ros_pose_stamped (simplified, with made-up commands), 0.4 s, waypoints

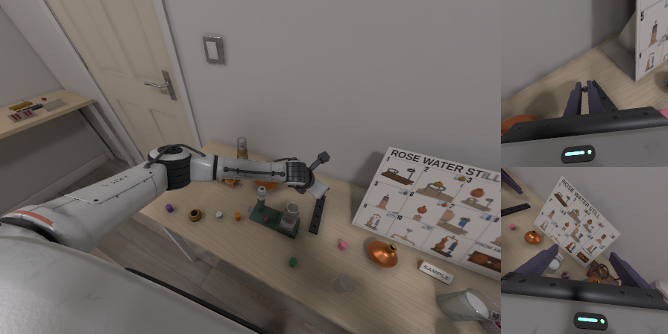R 336 -514 1056, 83 1 -55, 28 -87 41, 128. L 610 -82 826, 57 -38 -73, -56 -83 0, 14. Base. Head 20 46. Camera 146 27 1341, 66 23 -72, 33 -94 0
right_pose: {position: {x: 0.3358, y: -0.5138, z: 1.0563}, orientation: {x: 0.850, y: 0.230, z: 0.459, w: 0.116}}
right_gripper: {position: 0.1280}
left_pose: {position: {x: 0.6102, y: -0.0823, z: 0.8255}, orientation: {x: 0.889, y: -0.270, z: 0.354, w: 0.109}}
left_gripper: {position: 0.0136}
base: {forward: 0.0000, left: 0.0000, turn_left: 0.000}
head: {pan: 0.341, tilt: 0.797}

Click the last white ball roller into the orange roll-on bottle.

right_pose: {position: {x: 0.3357, y: -0.5137, z: 1.0564}, orientation: {x: 0.850, y: 0.230, z: 0.459, w: 0.116}}
left_pose: {position: {x: 0.5978, y: 0.0582, z: 0.8986}, orientation: {x: 0.906, y: -0.207, z: 0.360, w: 0.084}}
left_gripper: {position: 0.0000}
